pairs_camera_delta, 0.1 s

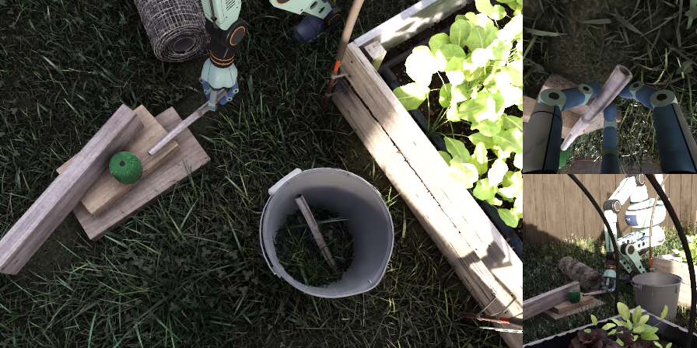R -126 -203 1257, -18 55 82, 73 63 -26, 24, tips 0 -23 147, 16 10 145, -16 10 146. Camera 1222, 0 -29 -96

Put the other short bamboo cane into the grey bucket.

position x=-3 y=-11 z=-42 rotation rx=+1.5 ry=+1.3 rz=-0.9 grip=-2 thumb thumb_x=+0 thumb_y=+4 thumb_z=-2 index index_x=+2 index_y=-1 index_z=+1 middle middle_x=-2 middle_y=-2 middle_z=+0
